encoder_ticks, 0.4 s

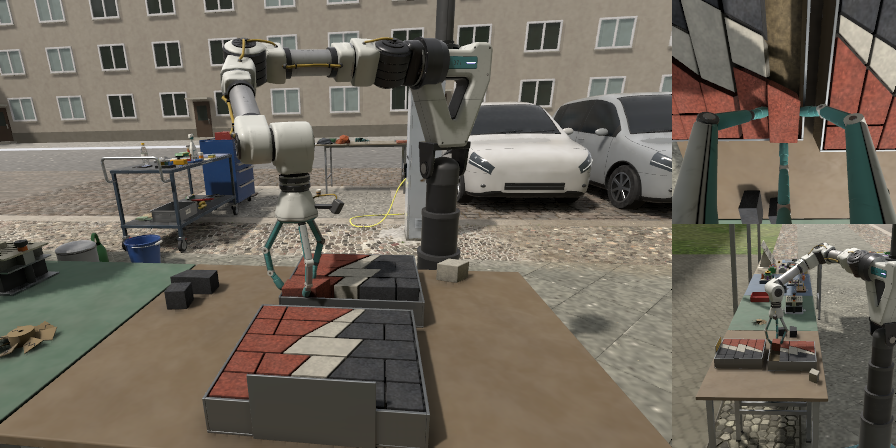R joints 59 93 -88 96 -92 61 -122, 336 -540 68, 0 0 -100, 59 -81 0, 56, tips 0 -32 199, 27 16 199, -36 20 200. Torso joints 473. Base. Camera 1026 -657 404, -92 26 -28, 28 96 -2
2714,3110,1048,3146,1003,2738,656,56,0,-32,199,27,16,199,-36,20,200,473,0,0,2048

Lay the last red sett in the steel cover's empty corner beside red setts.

2718,3129,1056,3153,1009,2745,648,75,0,-43,199,38,22,199,-41,24,199,473,0,0,2048
